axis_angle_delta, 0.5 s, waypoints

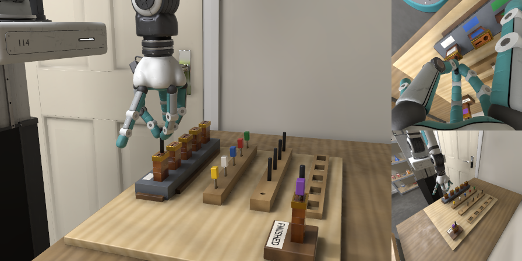R 431 33 138, 0 2 -100, 99 13 1, 2, tips 0 -8 146, 100 -32 140, 5 7 146, -6 8 146, -100 -33 140. Base. Camera 853 -639 343, -44 86 -25, 89 46 -1

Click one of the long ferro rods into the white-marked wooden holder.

position: -0.1 0.0 -1.3; rotation: 0.10 -0.99 -0.13 0.1; gripper: 1.0; thumb: 0.0 2.3 -1.7; index: 0.0 0.0 0.0; middle: -1.3 -1.8 -1.5; ring: 1.3 -1.8 -1.5; little: 0.0 0.0 0.0
